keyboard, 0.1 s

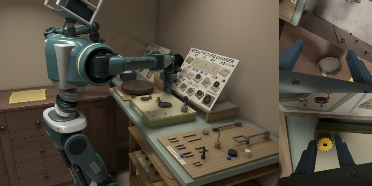R 188 510 1419, 0 100 0, 63 0 -78, 33. L -296 331 1560, 0 100 0, -80 0 -60, 80. Base. Camera 583, 0 35 94, 100 -1 0

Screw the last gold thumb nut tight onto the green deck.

R> q11 x1
